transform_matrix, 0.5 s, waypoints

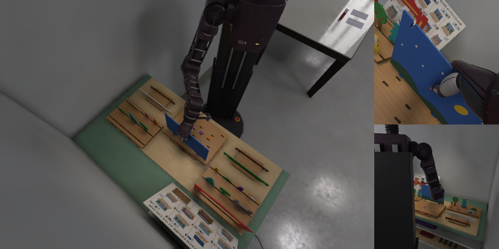R 479 -222 1014, 0 1 -100, 93 -37 -1, 0, tips 14 34 104, 18 45 106, 5 43 104, -10 40 102, -23 39 91. Base. Camera 843 -165 1953, -42 -6 -90, -15 99 0
matrix: 0.369 0.929 -0.004 0.479 0.929 -0.369 0.005 -0.222 0.003 -0.005 -1.000 1.014; gripper: 0.000; thumb: 0.014 0.034 0.104; index: 0.018 0.045 0.106; middle: 0.005 0.043 0.104; ring: -0.010 0.040 0.102; little: -0.023 0.039 0.091
base: 0.000 0.000 0.000

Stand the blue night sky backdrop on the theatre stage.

matrix: 0.319 0.947 -0.024 0.479 0.948 -0.319 0.014 -0.223 0.006 -0.027 -1.000 1.007; thumb: 0.016 0.071 0.080; index: 0.016 0.021 0.092; middle: 0.004 0.033 0.098; ring: -0.009 0.037 0.100
